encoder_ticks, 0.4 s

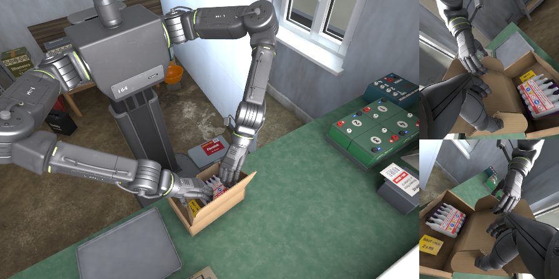R joints 106 31 -130 96 118 -19 -34, 546 -63 959, 15 0 -99, 27 96 4, 52, tips 12 6 104, 18 71 105, 4 71 105, -11 71 102, -25 72 92. L joints 105 33 -129 95 119 -21 -36, 547 70 960, 14 0 -99, -27 96 -4, 53, tips 11 -5 104, 18 -70 105, 3 -70 105, -10 -70 102, -23 -72 91. Torso joints 766. Base. Camera 871 -189 1616, -56 34 -75, 59 81 -8
3251,2406,571,3137,3387,1832,1666,52,12,6,104,18,71,105,4,71,105,-11,71,102,-25,72,92,3243,2423,586,3134,3397,1813,1643,53,11,-5,104,18,-70,105,3,-70,105,-10,-70,102,-23,-72,91,766,0,0,2048

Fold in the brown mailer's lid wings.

3251,2405,571,3137,3388,1832,1666,47,15,11,104,18,71,105,4,71,105,-11,71,102,-26,73,92,3240,2424,589,3134,3392,1812,1645,49,14,-9,105,18,-70,105,3,-70,105,-10,-71,102,-23,-72,91,766,0,0,2048
